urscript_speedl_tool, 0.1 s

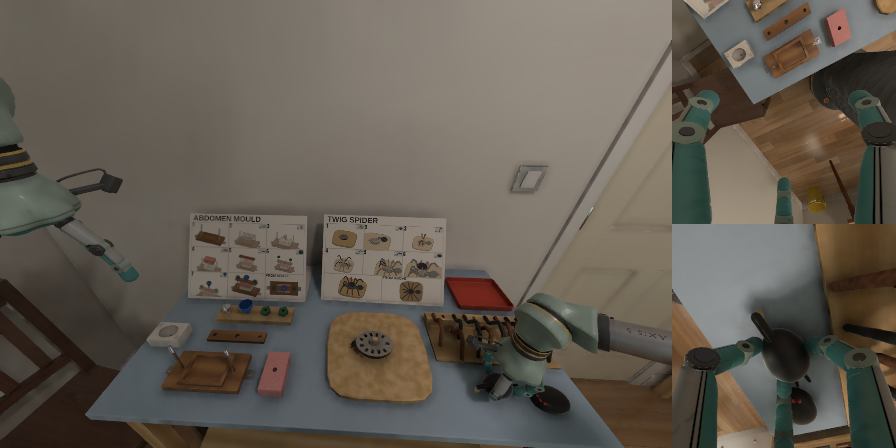R 390 595 273, 0 100 0, 79 0 62, 51, tips 0 -34 147, 29 17 147, -29 17 147. L -395 233 257, 0 100 0, 100 0 -1, 142, tips 0 82 147, 71 -41 147, -71 -41 147. Base. Camera 629, 0 50 87, 100 0 0

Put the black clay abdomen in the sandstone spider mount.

speedl(in_tool([0.000, 0.000, -0.036, 0.00, 0.00, 0.00]), a=5) # right
rq_move(190) # right
set_thumb([0.000, 0.000, 0.000]) # right
set_index([0.000, 0.000, 0.000]) # right
set_middle([0.000, 0.000, 0.000]) # right
speedl(in_tool([0.000, 0.000, 0.000, 0.00, 0.00, 0.00]), a=5) # left
rq_move(0) # left
set_thumb([0.000, 0.000, 0.000]) # left
set_index([0.000, 0.000, 0.000]) # left
set_middle([0.000, 0.000, 0.000]) # left
set_base([0.000, 0.000, 0.00])
